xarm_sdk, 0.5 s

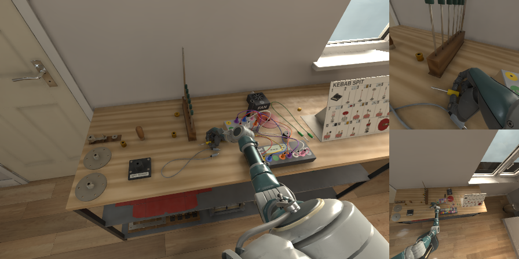R 556 -381 -1, 15 49 -86, 95 -30 -1, 1, tips 18 34 107, 21 56 109, 6 45 62, -10 44 55, -22 42 51. Base. Camera 120 -44 740, 57 -33 -76, -51 -86 0
arm.set_servo_cartesian([556.1, -380.6, -0.6, -179.6, -30.9, 72.5])
arm.set_gripper_position(13)
arm.move_thumb(17.7, 33.9, 106.7)
arm.move_index(20.8, 55.8, 109.0)
arm.move_middle(6.4, 45.0, 62.3)
arm.move_ring(-10.0, 43.5, 55.4)
arm.move_little(-21.8, 42.1, 50.6)
base.move(0.0, 0.0, 0.0)

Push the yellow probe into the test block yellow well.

arm.set_servo_cartesian([556.3, -381.2, 0.2, -179.5, -30.9, 72.4])
arm.set_gripper_position(0)
arm.move_thumb(17.7, 43.9, 101.6)
arm.move_index(20.8, 44.9, 102.0)
arm.move_middle(6.5, 45.0, 62.2)
arm.move_ring(-9.7, 43.0, 55.7)
arm.move_little(-21.1, 41.3, 51.3)
base.move(-0.1, -0.2, 0.0)
